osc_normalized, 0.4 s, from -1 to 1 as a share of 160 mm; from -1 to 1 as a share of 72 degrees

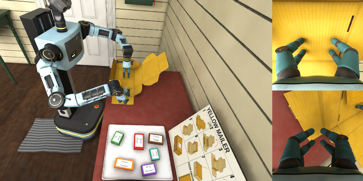R 544 -182 836, 15 53 -84, -1 85 53, 14, tips 18 -15 131, 19 15 131, -19 15 131, -19 -15 131. L 466 121 796, 0 0 -100, -22 97 0, 67, tips 19 42 131, 19 -41 130, -19 -42 130, -19 41 131. Base. Camera 717 -872 1594, -11 71 -69, 97 22 8

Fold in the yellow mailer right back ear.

[0.000, 0.000, 0.000, 0.000, 0.000, 0.000, 0.75, 0.000, 0.000, 0.000, 0.000, 0.000, 0.000, 0.000, 0.000, 0.000, 0.000, 0.000, 0.000, -0.018, 0.001, 0.000, 0.001, 0.000, -0.040, -0.25, 0.000, 0.000, 0.000, 0.000, 0.000, 0.000, 0.000, 0.000, 0.000, 0.000, 0.000, 0.000, 0.058, -0.159, 0.044]
